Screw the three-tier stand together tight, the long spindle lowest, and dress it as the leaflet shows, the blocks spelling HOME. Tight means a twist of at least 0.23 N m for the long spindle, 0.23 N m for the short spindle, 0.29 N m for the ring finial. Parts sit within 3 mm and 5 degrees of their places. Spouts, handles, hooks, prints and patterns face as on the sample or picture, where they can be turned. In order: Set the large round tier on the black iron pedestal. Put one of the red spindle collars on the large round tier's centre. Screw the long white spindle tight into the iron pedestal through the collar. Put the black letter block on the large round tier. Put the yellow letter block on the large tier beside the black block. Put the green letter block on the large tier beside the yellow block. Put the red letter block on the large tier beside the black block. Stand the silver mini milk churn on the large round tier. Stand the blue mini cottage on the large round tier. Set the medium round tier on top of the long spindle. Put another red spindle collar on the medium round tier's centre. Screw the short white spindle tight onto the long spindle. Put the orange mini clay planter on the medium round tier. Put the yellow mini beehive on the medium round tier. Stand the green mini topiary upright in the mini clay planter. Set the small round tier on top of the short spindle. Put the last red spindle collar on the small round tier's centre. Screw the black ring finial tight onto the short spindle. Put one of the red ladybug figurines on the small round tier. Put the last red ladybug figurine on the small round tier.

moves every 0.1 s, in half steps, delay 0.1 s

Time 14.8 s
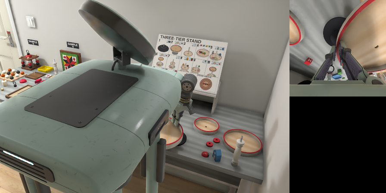C530 R544680502486598515418498442009e466619518

hold
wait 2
R510496506
R522494515
R540492529
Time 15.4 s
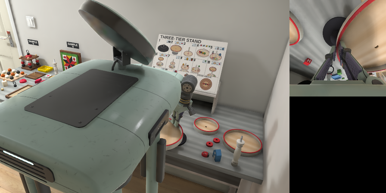C530 R544681502486598516418497442009e466619519

R557490540
R568494546498500499500
R574500548
R565502543501500498500
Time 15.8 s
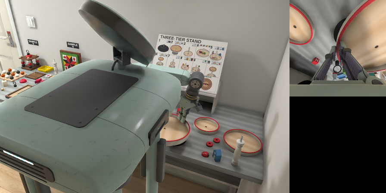C530 R555679509486598515418497442009e476619521

R553504536
R535506525
R520510514
R509510504
